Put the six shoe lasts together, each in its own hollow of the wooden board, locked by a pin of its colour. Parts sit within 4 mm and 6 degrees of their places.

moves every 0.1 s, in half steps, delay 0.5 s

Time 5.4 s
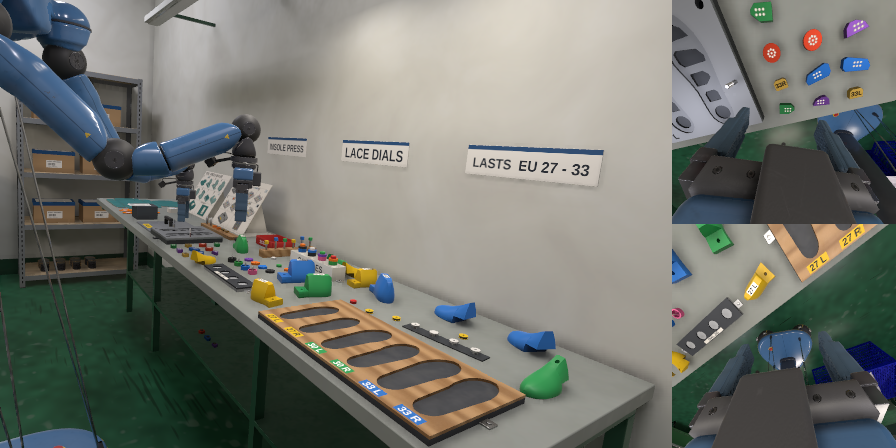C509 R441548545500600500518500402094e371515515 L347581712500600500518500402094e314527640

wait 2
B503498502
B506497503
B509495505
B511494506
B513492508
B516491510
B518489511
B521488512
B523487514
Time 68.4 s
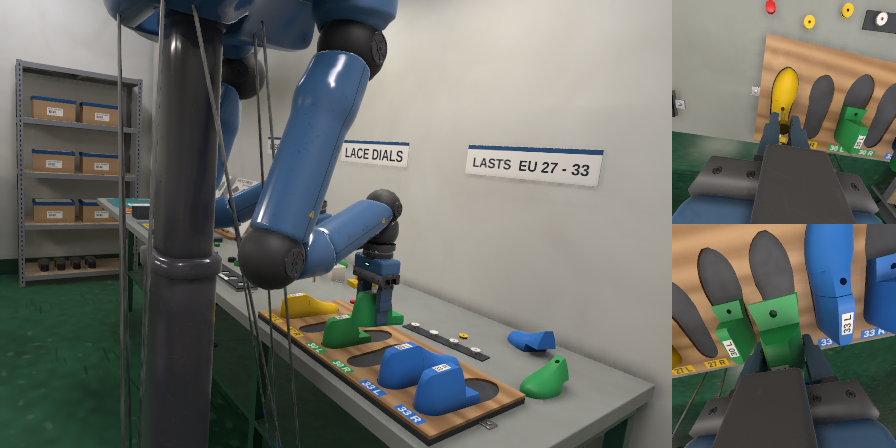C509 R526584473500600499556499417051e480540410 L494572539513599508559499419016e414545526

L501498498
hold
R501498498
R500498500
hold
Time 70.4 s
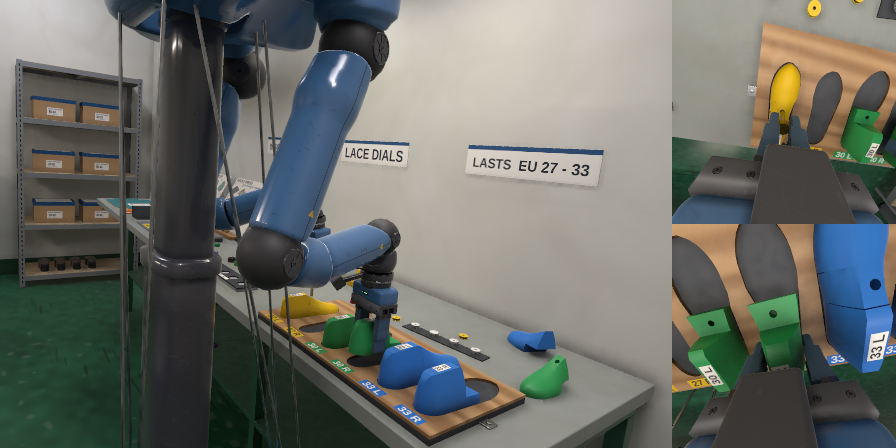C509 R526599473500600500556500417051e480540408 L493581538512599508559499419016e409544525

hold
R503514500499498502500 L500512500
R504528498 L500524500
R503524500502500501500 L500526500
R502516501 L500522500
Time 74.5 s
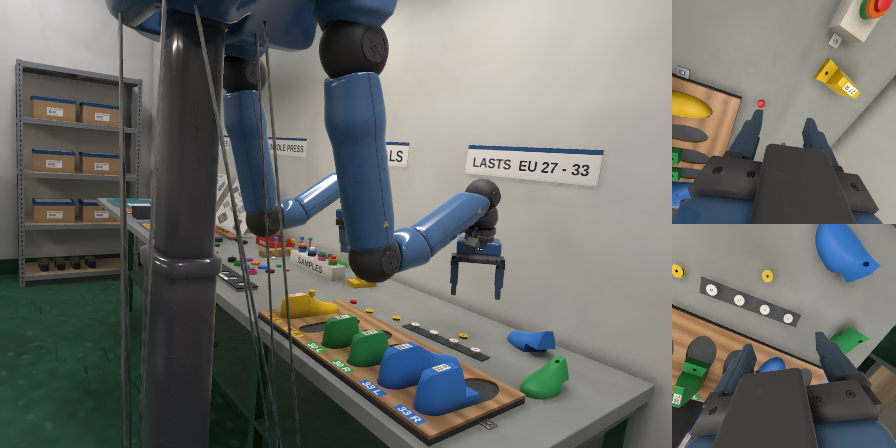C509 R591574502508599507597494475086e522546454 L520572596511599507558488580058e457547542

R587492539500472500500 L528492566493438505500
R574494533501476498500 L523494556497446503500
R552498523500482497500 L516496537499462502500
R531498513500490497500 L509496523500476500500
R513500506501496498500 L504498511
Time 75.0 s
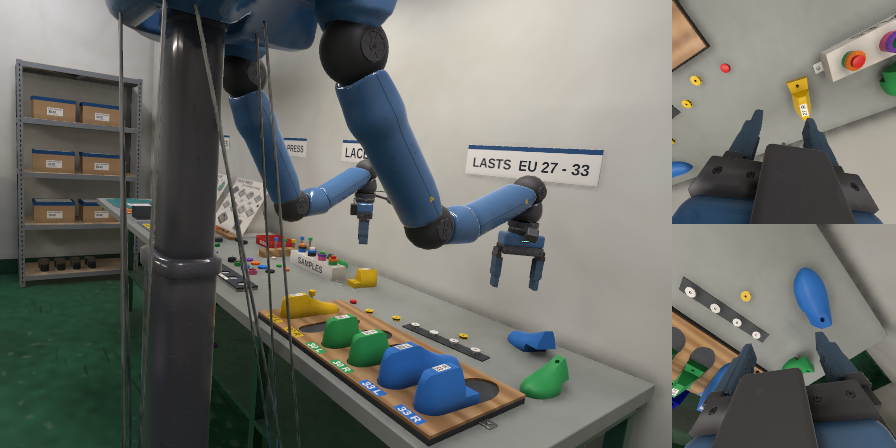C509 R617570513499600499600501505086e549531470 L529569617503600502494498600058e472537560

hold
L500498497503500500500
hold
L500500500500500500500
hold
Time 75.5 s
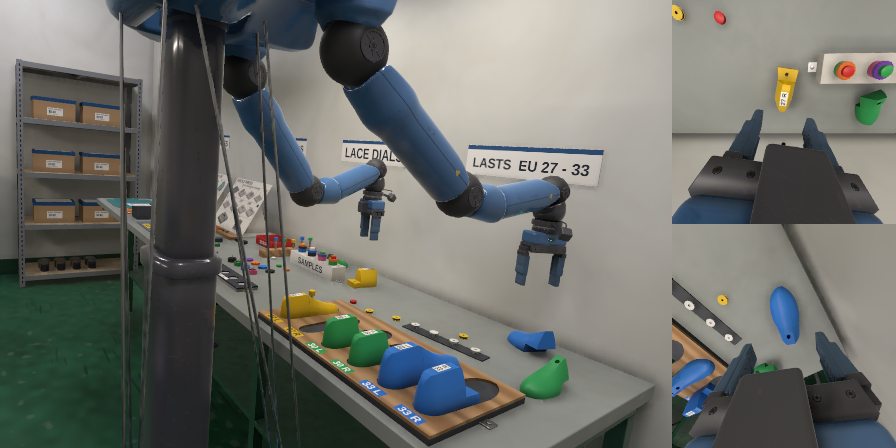C509 R632569520499600499597501522086e564515479 L534568628500600499457501590058e481527572

hold
hold
R500508500e500510500 L498508499e500510500
R500524500e500526500 L498524499e500526500
R500538500e500540500 L500540500e500538500
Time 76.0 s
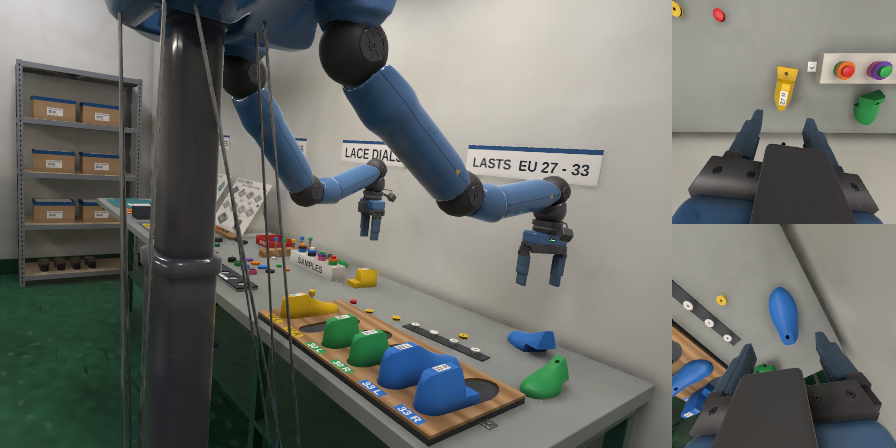C509 R632569520500600499597500523086e565514479 L534568628500600500457500590058e481527571

R500548500e498544499 L502550501e498544499
R500554500e498544499 L500552500e498544499
R500546500e500542500 L498546499e498542499
R500538500e500542500 L498540499e500540500
R498536499e500542500 L500536500e500540500
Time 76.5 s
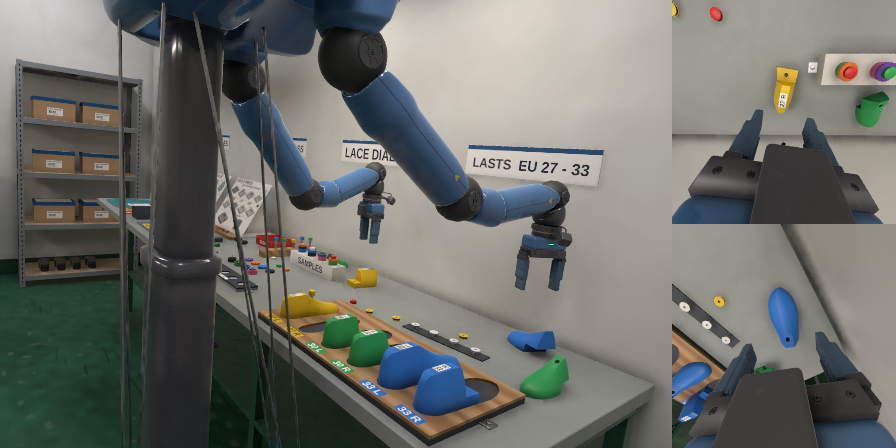C509 R632573520500600499597500522086e565517479 L534572628500600500457500590058e481530572

R498530499e500542500 L500530500e502540501
R500516500e500530500 L500516500e502528501
hold
hold
hold
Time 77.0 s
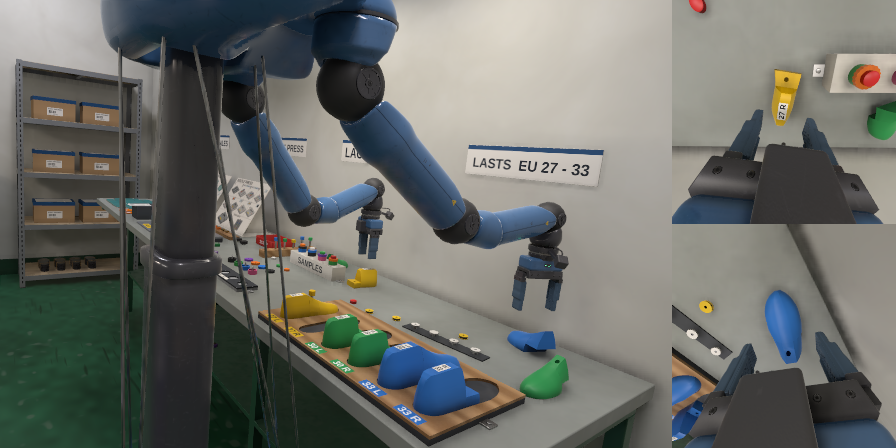C509 R633586520500600499597500522086e565529479 L534586628500600500457500590058e480542571

hold
R498528499 L501528498
R500556500501498498500 L504558498
R500576500 L504578498
R500580500 L503582500
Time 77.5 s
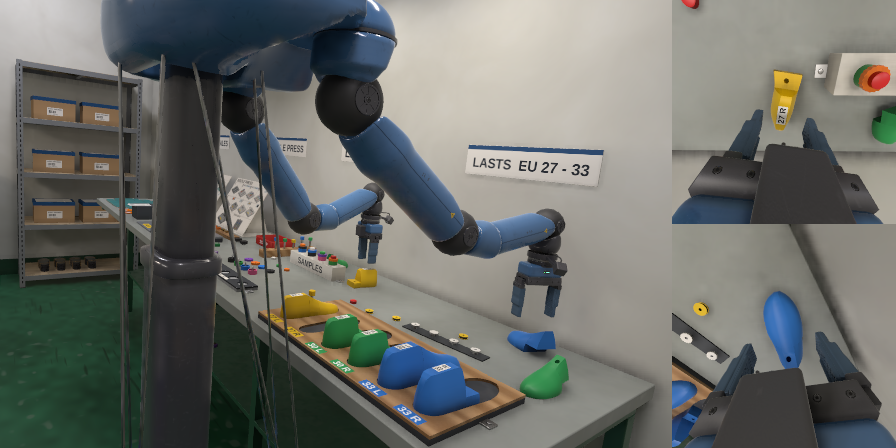C509 R633589520500600499597500522086e565535479 L534589628500600500457500590058e481547572

R498560499 L500560500
R500530500 L500532500
R500514500 L500514500
R498508499 L498506499
L498502499
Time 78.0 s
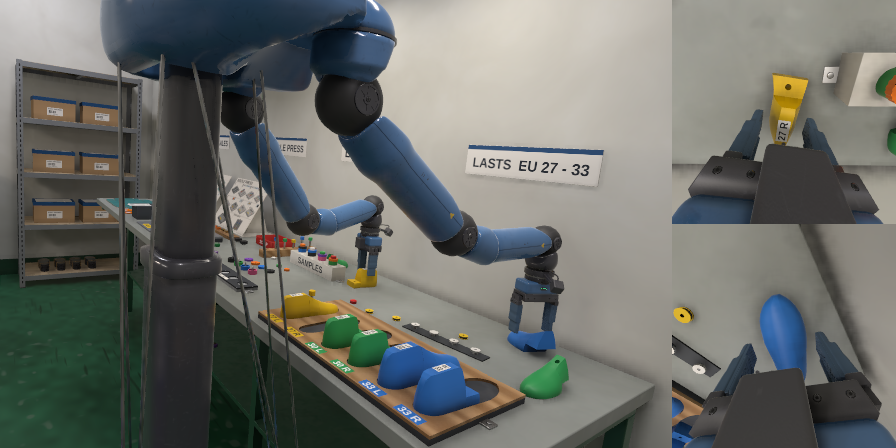C509 R632602520500600500597500523086e564535478 L535602628500600500457500590058e480548571

hold
hold
hold
L500500500
hold
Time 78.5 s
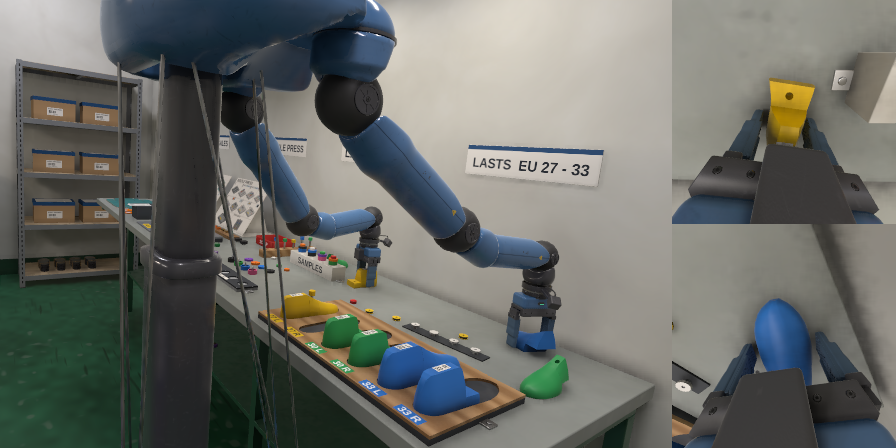C509 R632609520500600500597500523086e566533479 L535609628500600500457500590058e480549570

hold
R501500498500500500460 L500498500500500500460
R500500500500500500460 L500498500500500500460
R500498500500500500460 L500500500500500500460
hold
L500498500500500500460
L500498500500500500490
L500498500500500500490
L500498500500500500490
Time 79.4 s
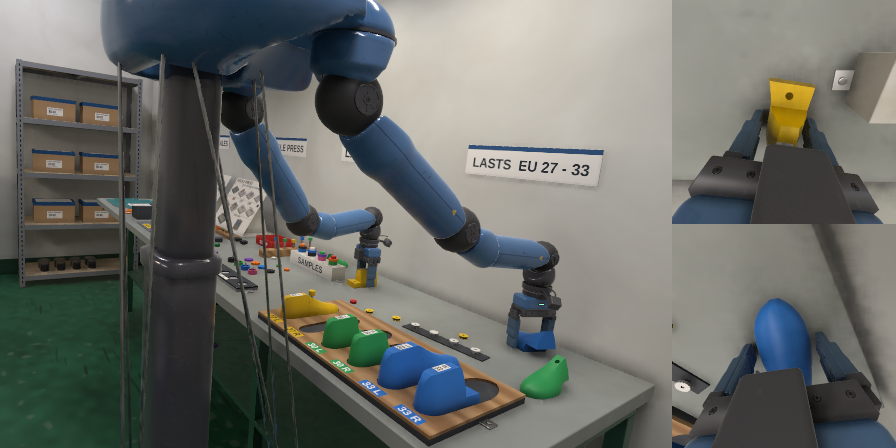C509 R632609520500600500597500523086e566533479 L535609628500600500457500590053e480549570

R498500499500500500460
R498500499500500500490
R498500499500500500490
R498500499500500500490
hold
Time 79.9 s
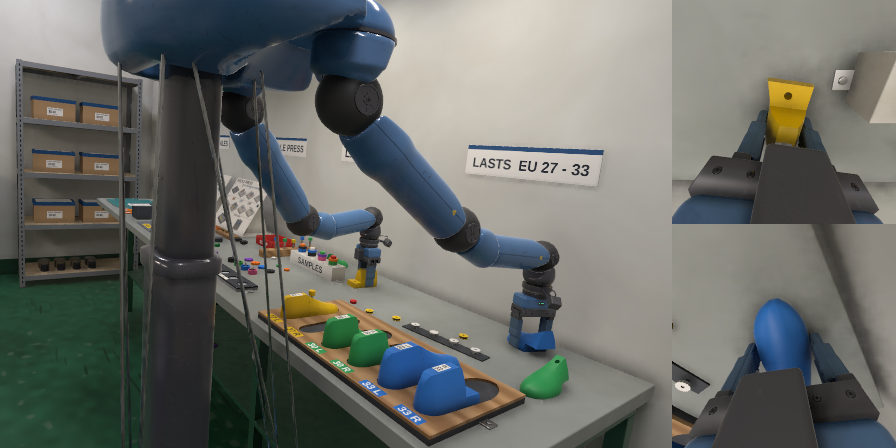C509 R632609520500600500597500523073e566533479 L535609628500600500457500590046e480549570

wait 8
R500494500e503490500 L498494499
R500482500e503478500 L498480499e500482500
R500464500e502464501 L500464500e500466500
R500454500e502456501 L498456499e502458501
R498454499e502458501 L498458499e500458500
R498468499e500470500 L498470499e500470500
R500486500
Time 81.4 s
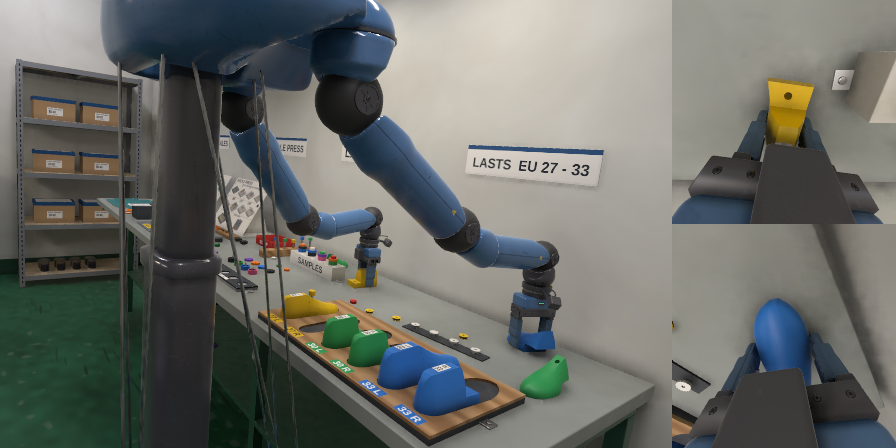C509 R632609520500600500597500523073e566533479 L535609628500600500457500590046e480548570

hold
hold
hold
R498496499 L498496499
R498492499 L498492499
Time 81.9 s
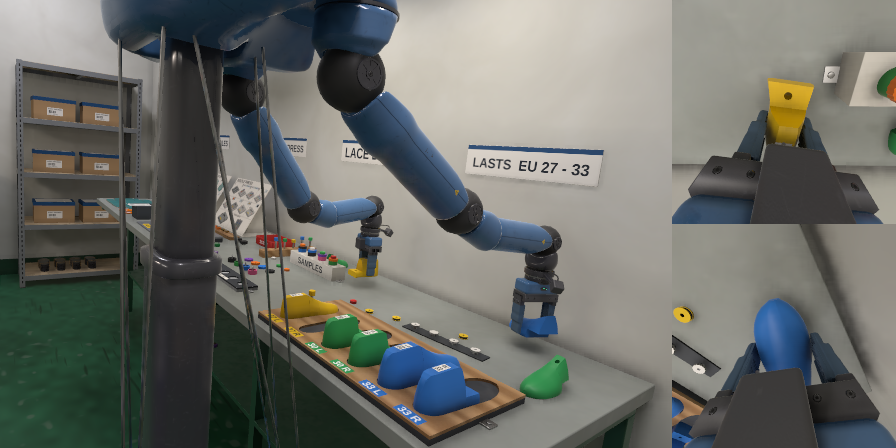C509 R632599520500600500597500523073e566523479 L535599628500600500457500590046e480538570

R498478499 L498478499
R497458497 L497458497500502500500
R494432492500504500500 L495430490500508500500
R486416480500510500500 L491416477500516500500
R466426456500520500500 L484428447501536498500
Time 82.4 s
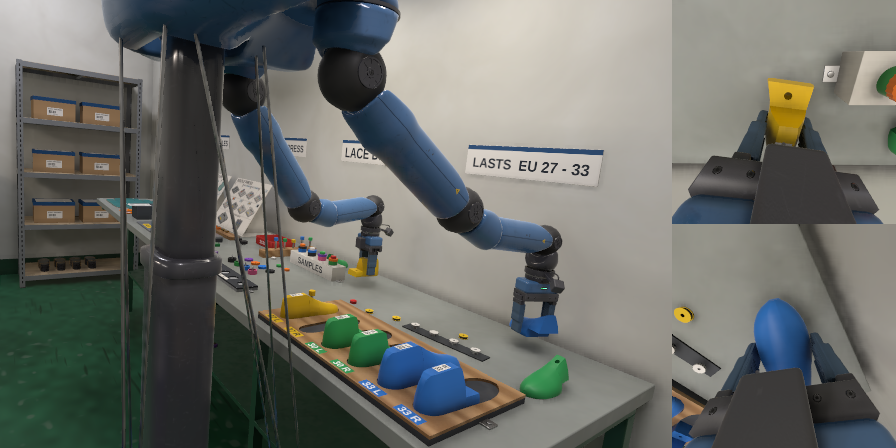C509 R633599520500600500597500523073e566523479 L535599628500600500457500590046e480538570

R448450435499530502500 L475450421505556497500
R440474426500534503500 L471472407511568493500
R441488424502536501500 L472488403516570490500
R446498431505534494500 L470498402515572492500
R449500436506532487500 L470500402512574495500
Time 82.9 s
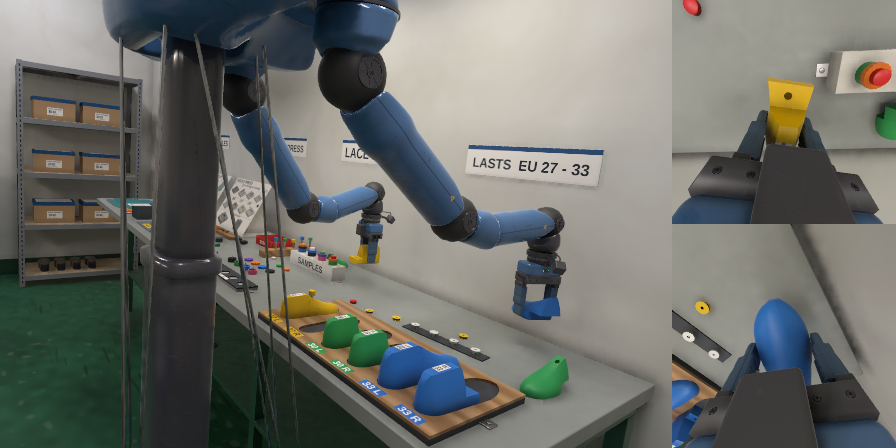C509 R631586518501600500598499520073e562528477 L535585626501600500463500593046e479540569

R449500436506532487500 L470500402513574498500
R450498435507532488500 L469500400513572498500
R450498432508532491500 L469500398513572500500
R446498431506534492500 L469500398512574502500
R444500430505534494500 L469500398510574503500
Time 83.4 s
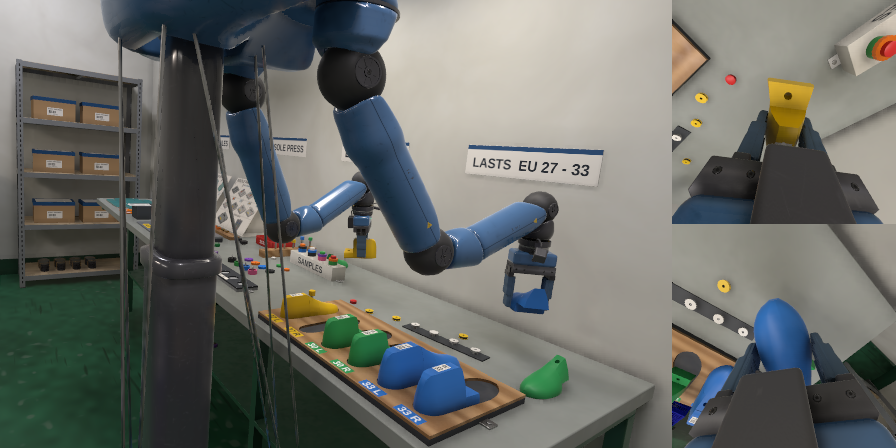C509 R617579500503600502599497489073e547545464 L527578602510599509522489597046e466553550

R446500428507534495500 L469502398509572502500
R446498428505536497500 L467502399509572502500
R443500428504536498500 L467500399509574502500
R441504427503534500500 L469500398507574504500
R443514428502534504500 L470500396507572504500
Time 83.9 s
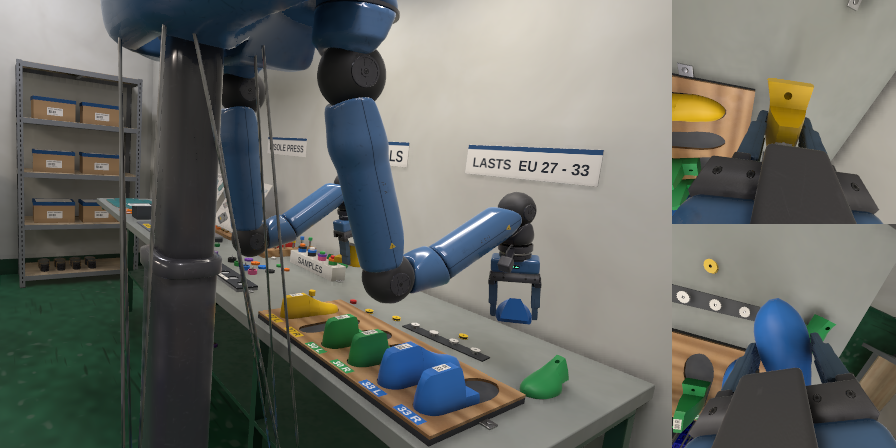C509 R603579482515599506590489459073e527556451 L519578575518598511578478558046e448559533

R448534435498530512500 L468500395506572502500
R457552448496524520500 L467502396506574502500
R474562472495514525500 L467506399505574504500
R488562493496504523500 L467516402505570507500
R497548500499500517500 L468538413504562517500
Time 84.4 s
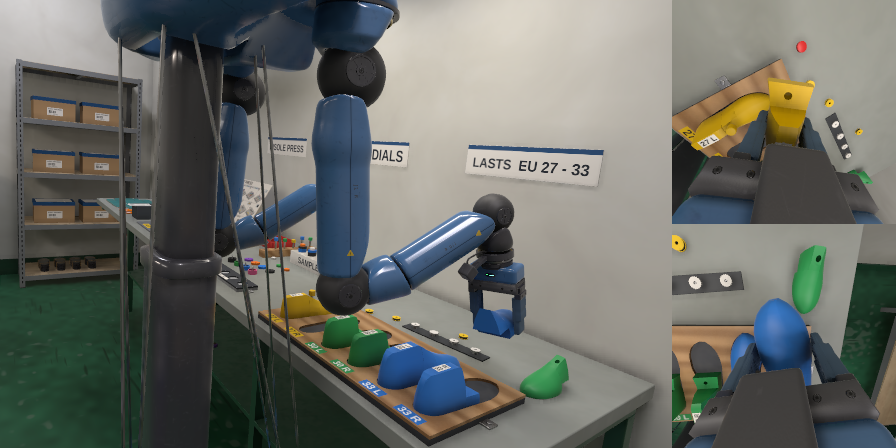C509 R587579462520598505571489431073e506559442 L511578548522597506597478493046e430559526

R499528502499500510500 L473558433505550525500
L481570463507528526500
R498502499 L489572488506508524500
L493554499503500515500
L497532500
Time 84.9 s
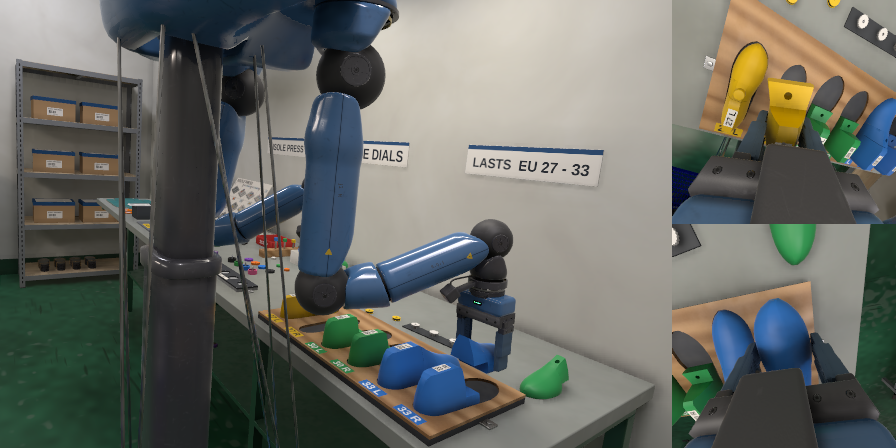C509 R577593450504600500559498419073e500559441 L502580520520598498572484432046e419557531

L500512500
hold
L500498500
hold
hold
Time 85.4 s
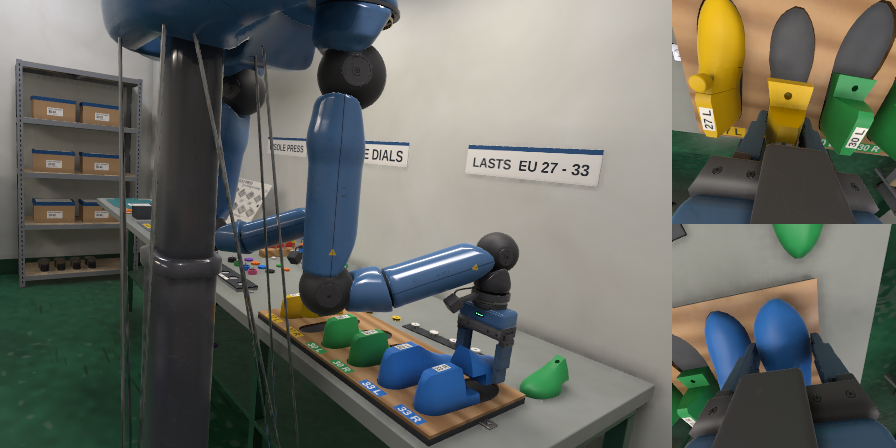C509 R577597450500600500559500419073e501559441 L497596511499600500556500417046e424558533

R494518498 L503516503501502498500
R488538495501498498500 L505532504
R488534495 L500530503
R494520498 L500518500
R498512499 L500514500
R500510500 L500510500
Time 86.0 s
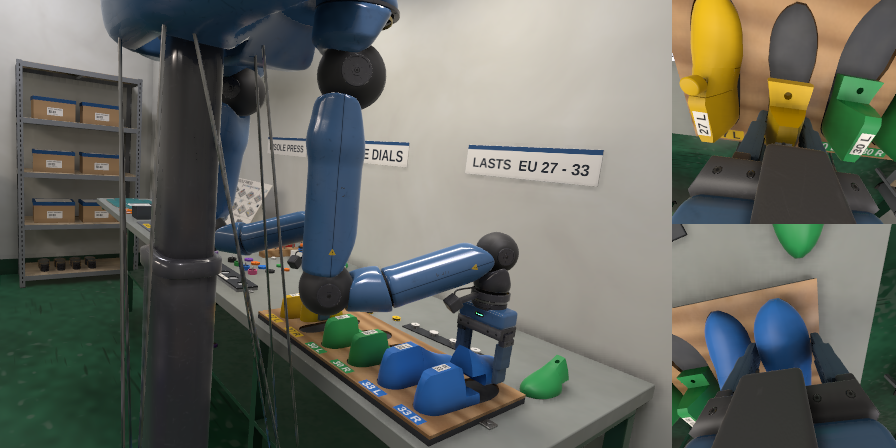C509 R577597450500600500559500419073e501559441 L497599511499600500556500417046e423557533

R500508500 L498506499
L498504499
R500500500 L497502500
hold
hold
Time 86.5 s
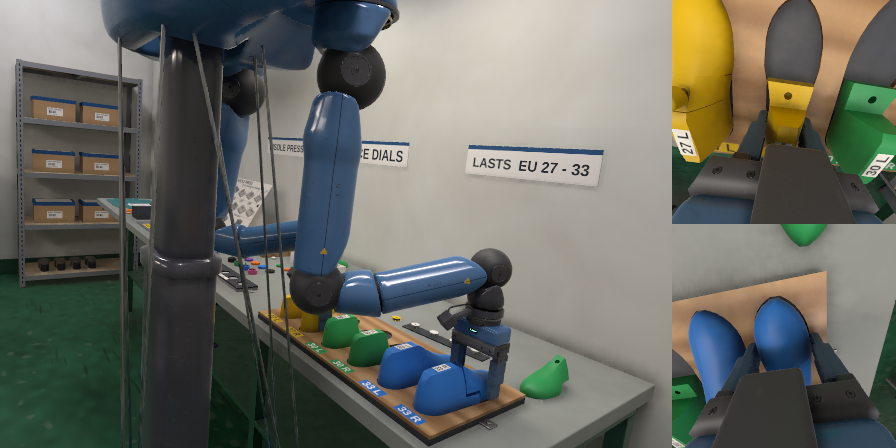C509 R575605450500600501559500420073e497559441 L498605511500600500555500417046e422557534

hold
R500500500500500500510 L498502499500500500510
R500500500500500500508 L498502499500500500508
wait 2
L500502500
hold
R500490500 L500492500
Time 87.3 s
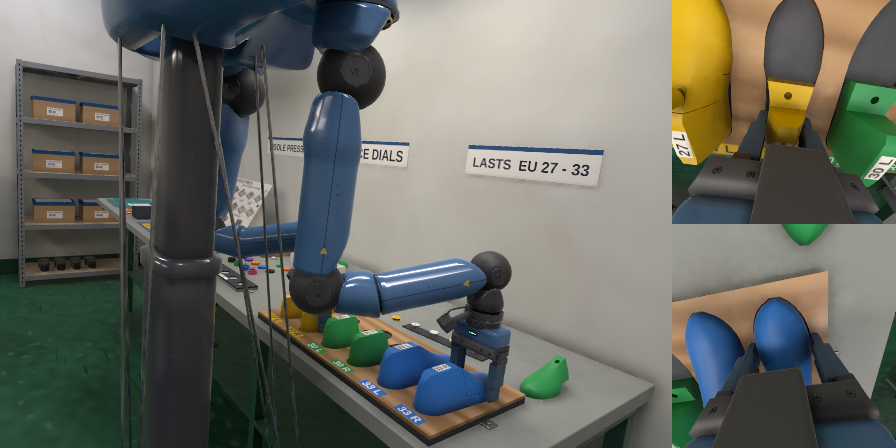C509 R576606450500600500559500420073e497559441 L498606511500600500555500417046e422557534

R500474500 L500474500
R503448500501500496500 L500448500500500497500
R504420501502500488500 L503422500498500490500
R509412502501512483500 L501412511496498483519
R518426507504534480500 L497418531495498478500
R528448510509552484500 L491438560498496480500
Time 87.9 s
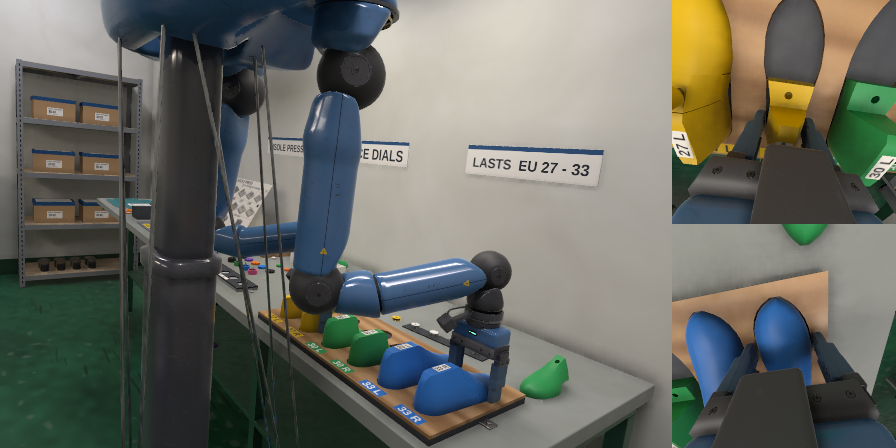C509 R575605450500600500559500420081e497559441 L498606511500600500555500417054e422557534

R532470511512564492500 L485464586503494487500
R534486513513570498500 L482484602508494494500
R534492513513572500500 L481496607510494501500
R532496511513572500500 L475502607510492503500
R532498511514572502500 L468504606510492503500
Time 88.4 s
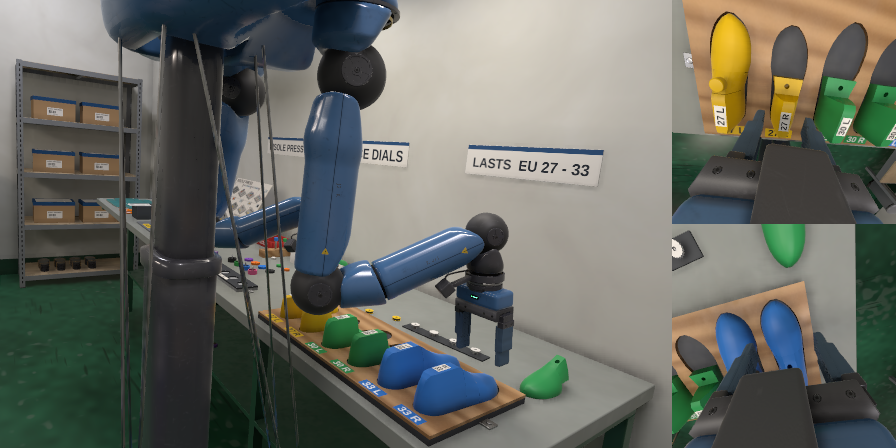C509 R578587450512599501549495413081e497559441 L498586514512599497555491417054e419556534

R532500511513572503500 L464504605509492505500
R529500512513572503500 L462506604509492505500
R531502513512572505500 L464506605509492505500
R531504513512572505500 L464506605509492505500
R531506513512572505500 L462506604508494506500
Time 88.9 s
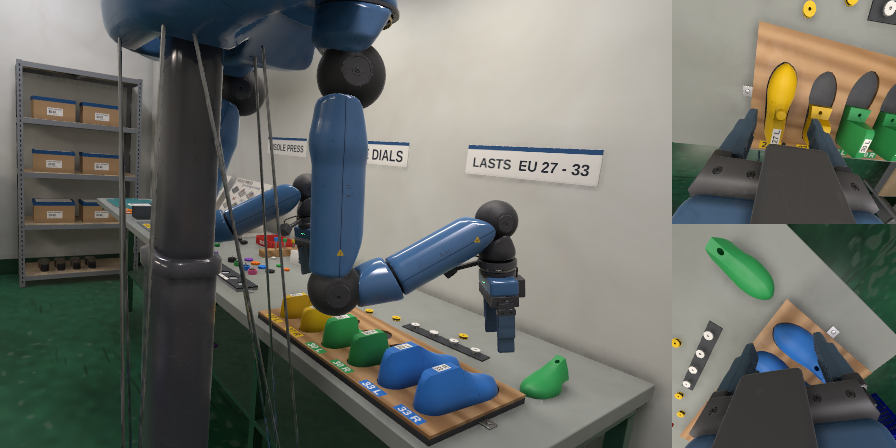C509 R586582453517598502493504400081e506559442 L493581538517599502559492420073e411554521

R532504511512572505500 L462506604505494507500
R531502510509572505500 L459506604503492505500
R529504512508572506500 L455506600503492505500
R529504512508572506500 L447508594502492507500
R529504512508572506500 L437508588502492507500
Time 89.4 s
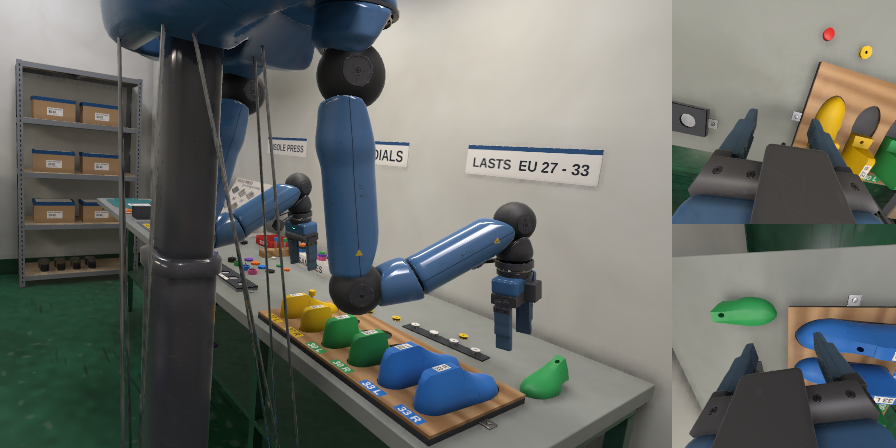C509 R595582457515599503426513434081e515558443 L483582569513599511566500424073e422556511

R529504512508572506500 L425506580500494506500
R529506512508572506500 L415506570499494507500
R529506512505572507500 L410506563499492507500
R529506512502572507500 L407506560499492504500
R528506510501568508500 L409506559497494503500
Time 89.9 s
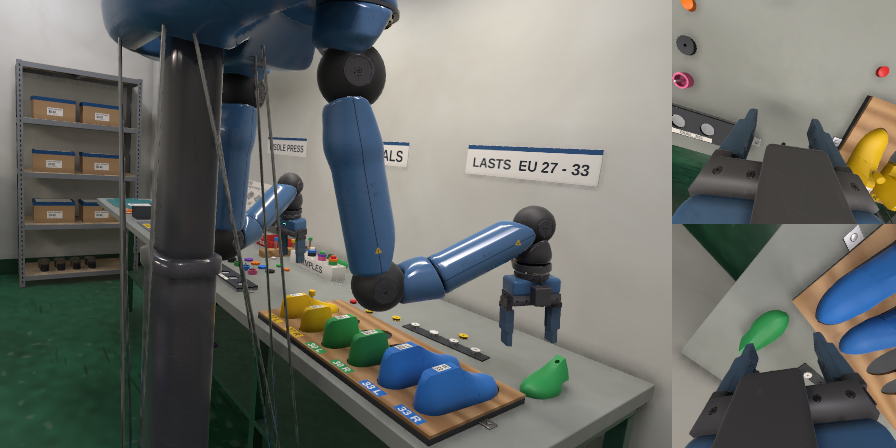C509 R603584460512599502401512490081e525556445 L473584593508599514570504428073e437559521

R524508509501562508500 L410506560496494505500
R518510507500546506500 L410506560495492506500
R510512503500526503500 L409504559495492503500
R504510501500512503500 L409504559492494501500
R500504500 L409504559489494501500
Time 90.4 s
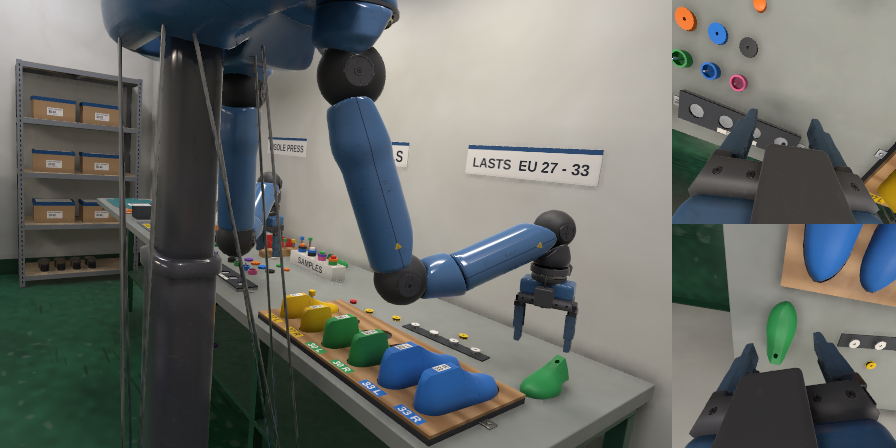C509 R612586464505600501421504561081e535553448 L449586614502599513574507434073e440559534

L409504559490494499500
R500500500 L411504559491494498500
L411502559493494499500
L411500559497494500500
L417502555502494501500
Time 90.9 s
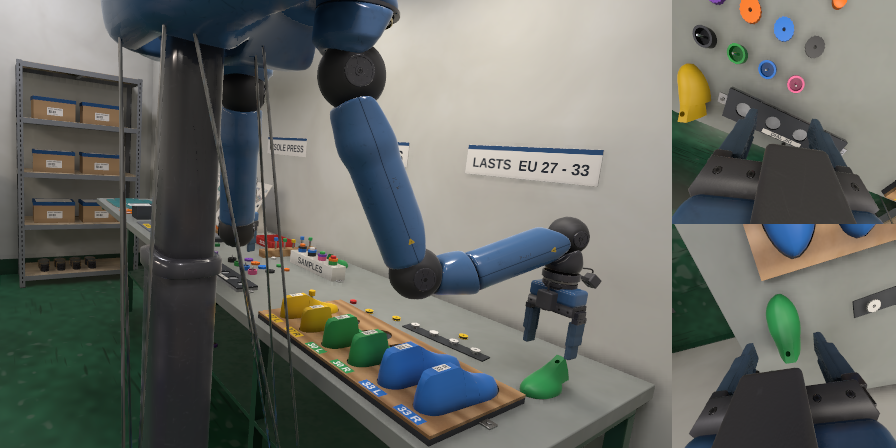C509 R617589465500600500448500586081e541551449 L424587630500600507578505438073e436556552

L425502552502494501500
L442504540
L462504526502496501500
L481504513
L493500505
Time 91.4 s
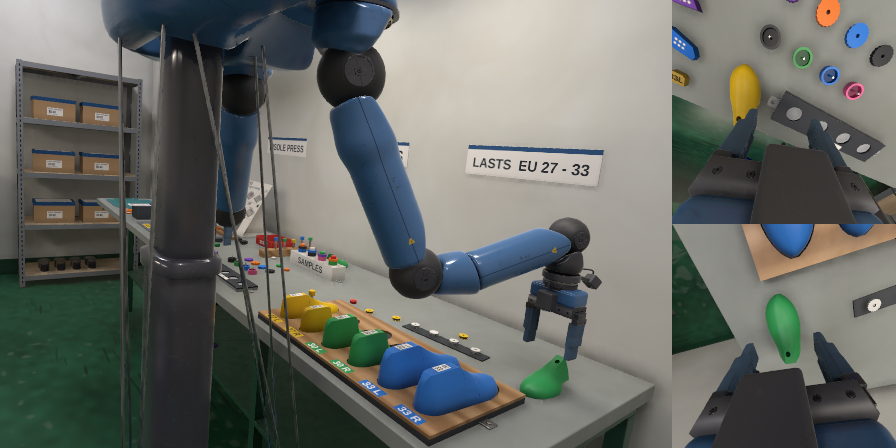C509 R617589465500600500448500586081e541551449 L400588647501600499582499442073e425546573

hold
hold
hold
hold
R497528500 L498528506
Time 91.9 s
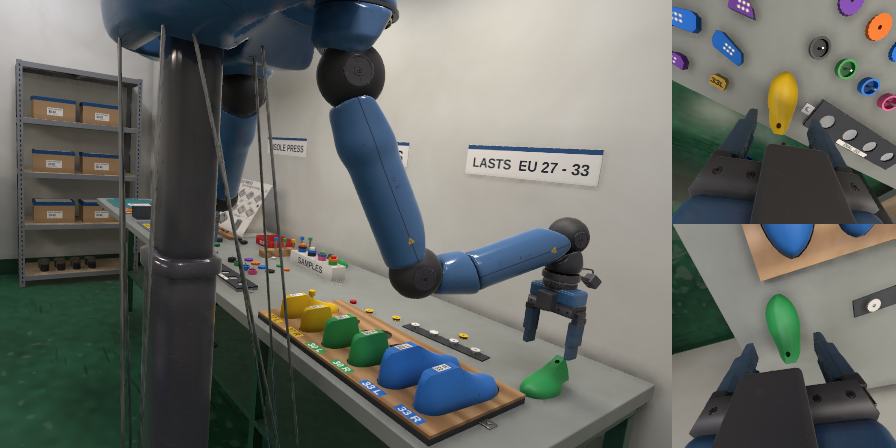C509 R617589465500600500448500586081e541551449 L387589656501600500584499446073e417538583

R497558500498502499500 L498558512499498502500
R498578499 L499576510
R500582500 L499580504
R500560500 L500560500
R500530500 L500532500
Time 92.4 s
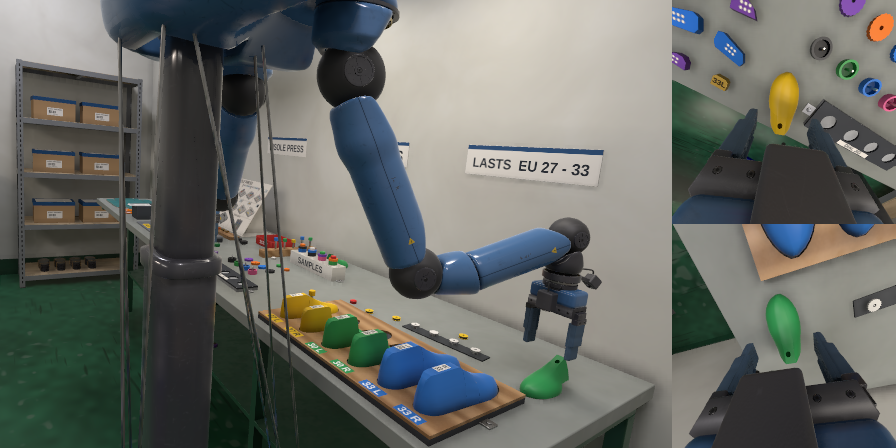C509 R617589465500600500448500586081e541551449 L386590656500600500584500446073e417538583

R500514500 L500514500
R498508499 L498506499
L500502500
hold
L500500500
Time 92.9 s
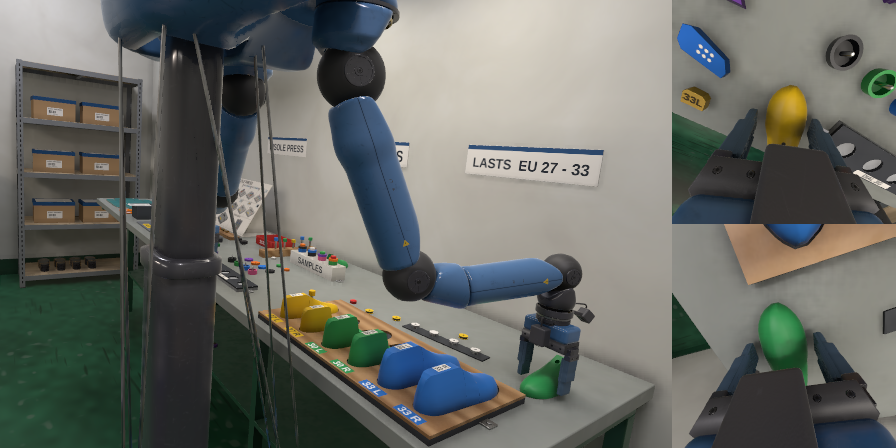C509 R616608465500600499449500586081e538552449 L386608658500600499584500446073e416535585

hold
R500500500500500500460 L498500499500500500460
R500500500500500500460 L500498500500500500460
R500500500500500500460 L500498500500500500460
hold
R500498500500500500460
R500498500500500500490 L500500500500500500460
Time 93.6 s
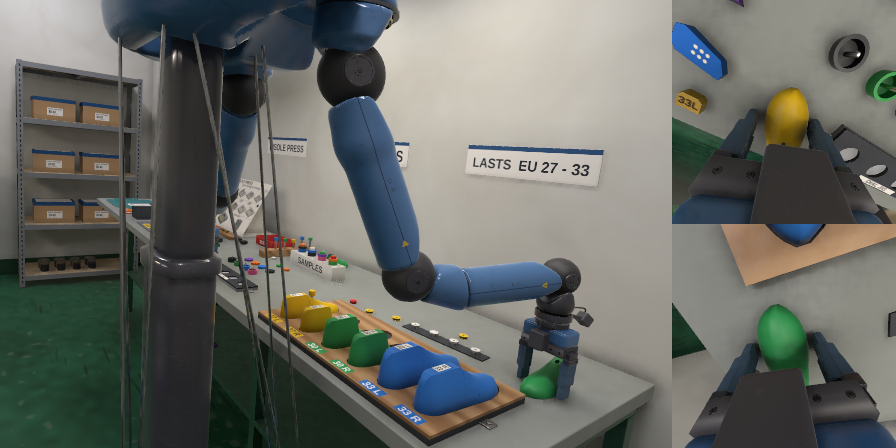C509 R616609465500600500449500586081e538552449 L386610658500600499584500446073e416535586

R500496500500500500490 L500498500500500500490
R500482500500500500490 L500482500500500500490
R500460500 L500460500500500500490
R501430498 L497428500
R498406499501498498500 L501406496
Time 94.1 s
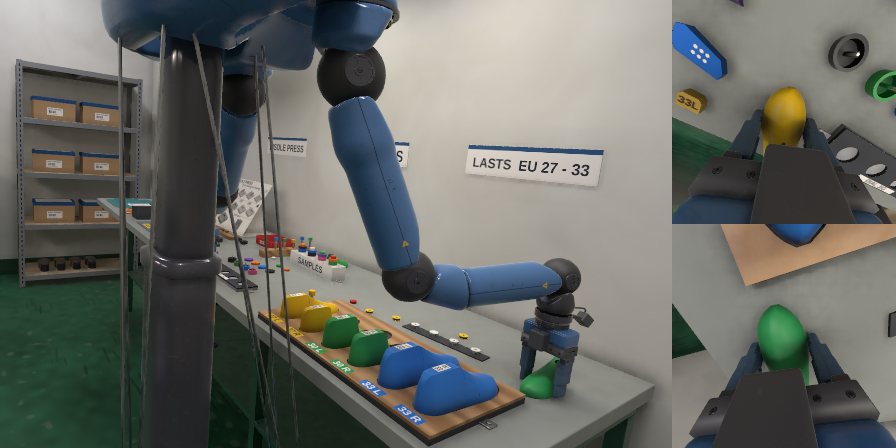C509 R616609465500600500449500586066e538552449 L386610658500600499584500446059e416535586

R494400500502490491500 L513400490
R488410505502476486500 L530408480500502500500
R471436512500456484500 L554432464503504500500
R455464517499438483500 L575460451504504501500
R448482519496428486500 L586480444509506502500
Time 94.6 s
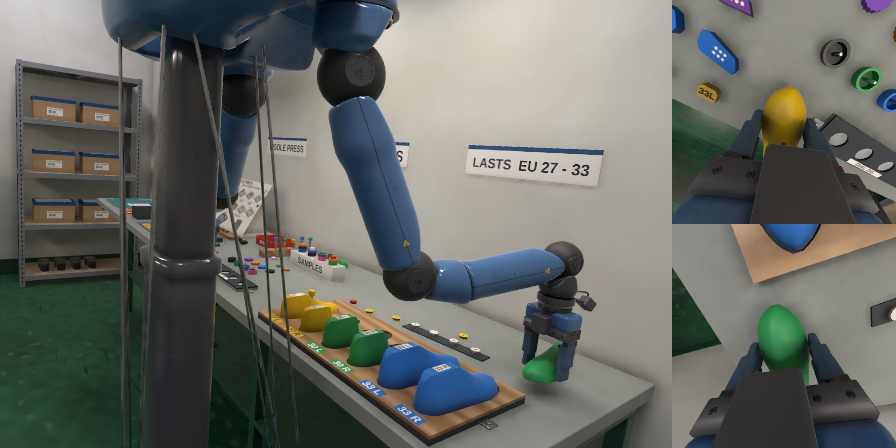C509 R616598465501600500449501586066e538552449 L386598658500600500584500446059e417536584

R446490517493426489500 L590492443513506503500
R446494517491426492500 L590500443516506503500
R446498517491426492500 L590500443514506502500
R445500519490426494500 L592500444511506499500
R444500520490426494500 L592500444510506498500
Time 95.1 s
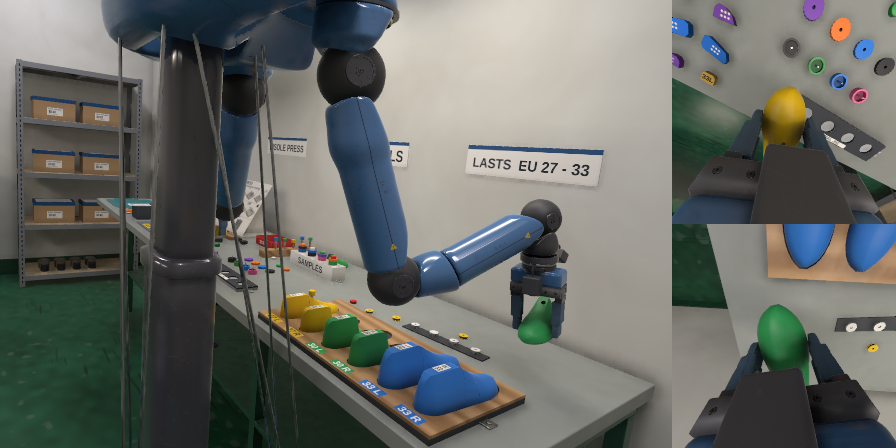C509 R609580468514599503421510560066e531555448 L400580649498600503583503444059e423544577

R445498519490426494500 L591502441507506495500
R443498518488426495500 L591502441504506495500
R443500518488426495500 L591500441504506495500
R445500519490428494500 L593500440502506494500
R445498519490428494500 L593500440501506493500
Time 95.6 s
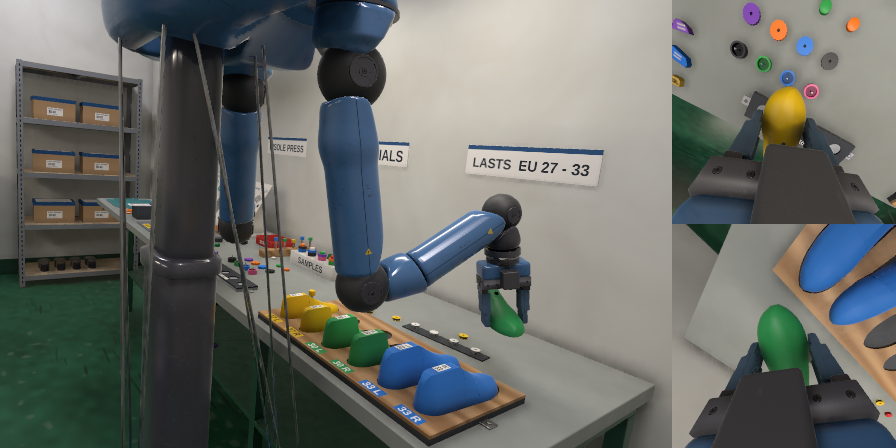C509 R594579473519598506402519493066e517558446 L424579634497599517580512441059e436555555

R443498518490426494500 L593500440501508493500
R443500518490426494500 L590500437499508492500
R444500520490426494500 L585500433499506492500
R442500519490426494500 L579500425498506493500
R443502518491426495500 L572500417496508492500
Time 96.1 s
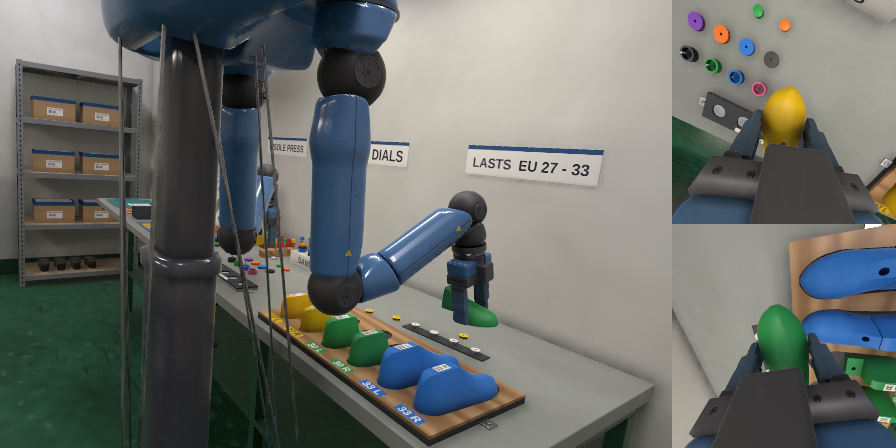C509 R580579478520598509427520435066e505559442 L447579619501598521577513437059e441559536

R443506518490428497500 L568500410496508492500
R442510516488428498500 L560502407496508492500
R442524516486428501500 L557502404494508492500
R446538515484434507500 L557500404494506492500
R464558506481458516500 L559500406492506494500
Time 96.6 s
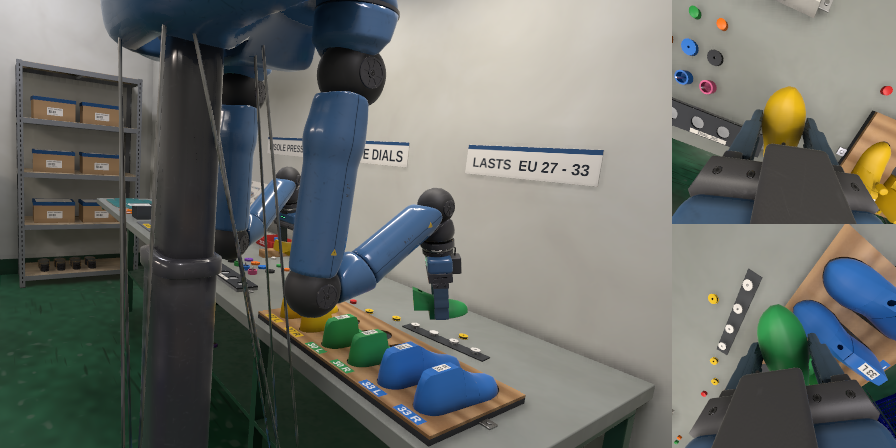C509 R563579484519597512496513401066e495559435 L472579599509598520573508432059e438559524

R486568498480484520500 L559502406491508492500
R497554497486498514500 L558502403490508494500
R498532499 L558500403490508494500
R498514499 L557500404490508494500
R498502499500500500500 L556500403490508497500
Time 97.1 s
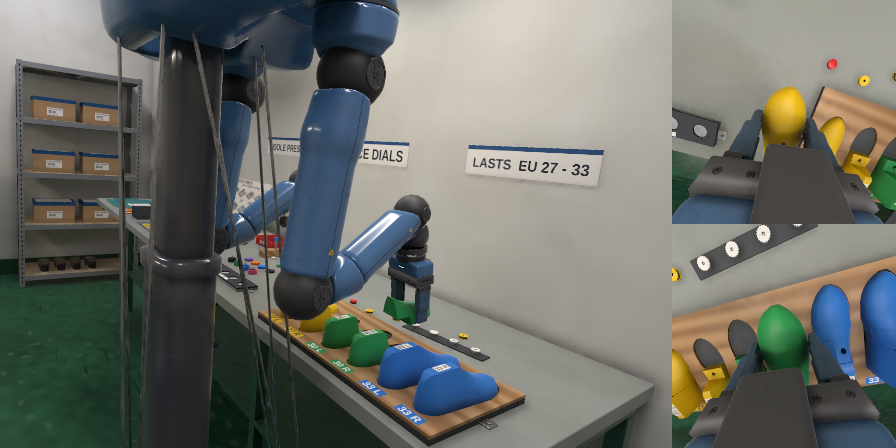C509 R547587488509599508557502418066e491558429 L488579573516597516569501428059e427557516

L557504401490508499500
L557510404490506502500
L549530413491506511500
L538550427493506518500
L518564457496502523500
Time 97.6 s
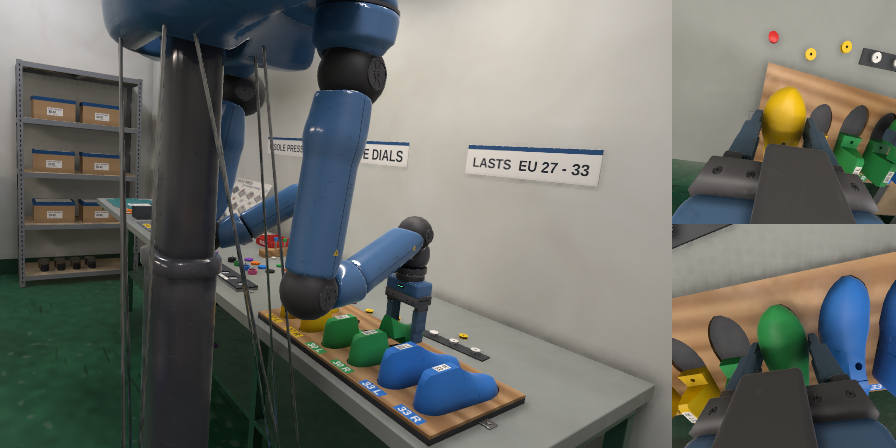C509 R546597488500600500559500419066e493558430 L504579547521597507563491423059e422557522

L502568486499500526500
L496552499500500518500
L497532500499500510500
hold
L500504500
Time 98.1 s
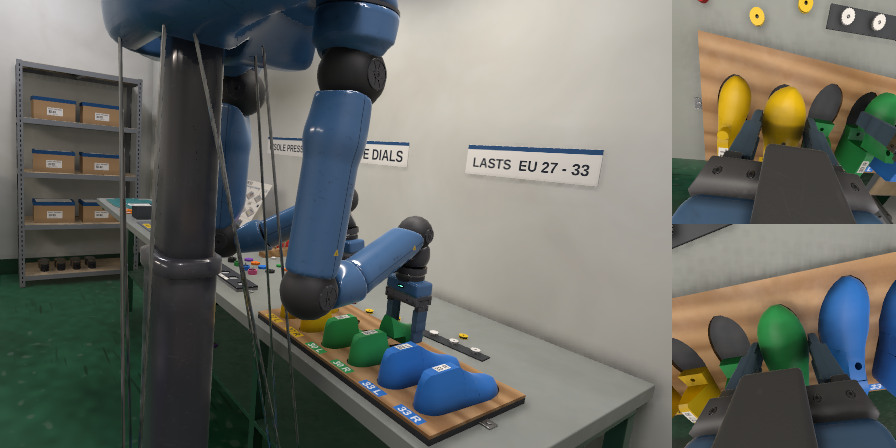C509 R547597488500600500559500419066e494558431 L516587525512599500560493420059e434559529

hold
hold
L498498499
hold
hold
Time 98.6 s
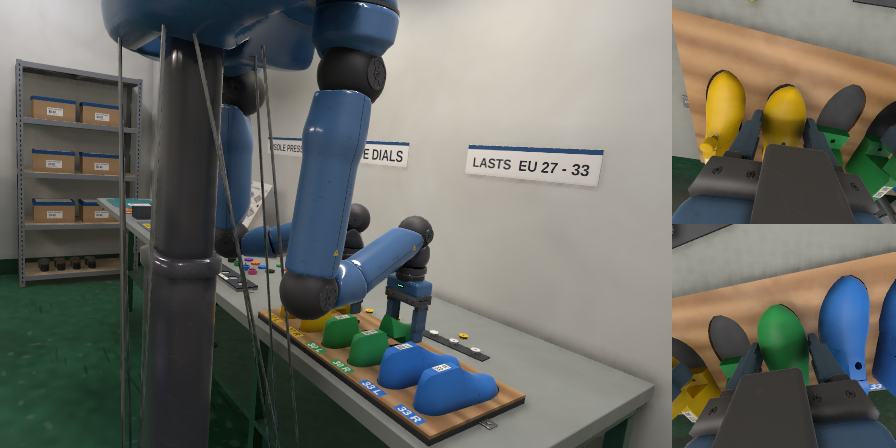C509 R546597488500600500559500419066e494558431 L515597524500600500561500421059e438559528

hold
R493520496 L495520496
R488538493500502500500 L492538494
R491534495 L493534496502500501500
R497520497 L497520497
R500512500 L498512499
R500510500 L500510500
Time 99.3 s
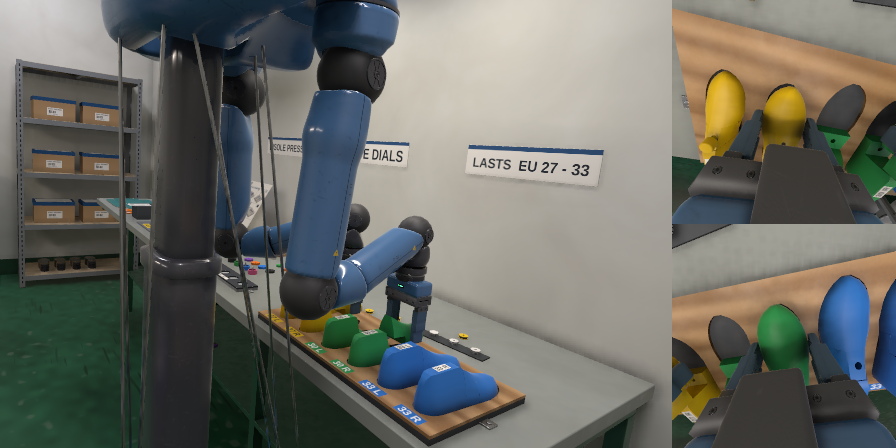C509 R546598488500600500559500419066e494558431 L515598524500600500561500421059e438559528

R500508500 L502508501
R500504500 L500504500
hold
hold
L500500500
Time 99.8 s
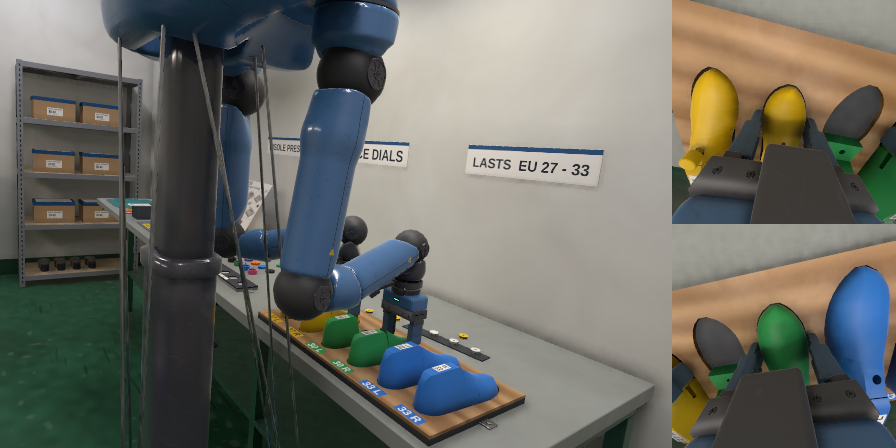C509 R545605487500600500559500419066e491557428 L514605523499600500561501421059e436559529

R500500500500500500510 L500500500500500500510
R500500500500500500508 L500500500500500500509
hold
hold
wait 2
R500498500 L500498500
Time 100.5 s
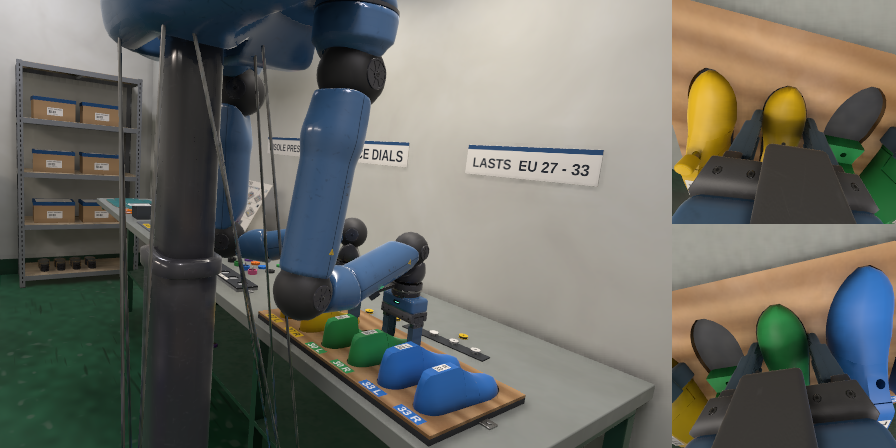C509 R545606487500600500558500419066e491557428 L514606523500600500561500421059e436559529

R500482500 L500482500
R500462500 L500458500498500499500
R502434501504500495500 L503430500499500492500
R502414507509500492500 L502410504500500482500
R501414524516500487500 L488414521501500477500
